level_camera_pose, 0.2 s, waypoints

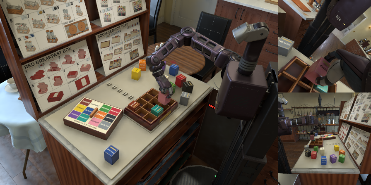R 171 831 997, 1 100 0, 70 -1 -72, 47, tips 12 10 104, 19 69 105, 5 69 105, -9 35 47, -18 35 43. Base. Camera 994, 2 64 77, 100 -3 0
R543708499501600500570499428047t500500500i500500500m500500500r500500500l500500500 B500500500

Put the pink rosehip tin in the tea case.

R542708499500600500575500434032t501522496i499489499m500488498l501499501
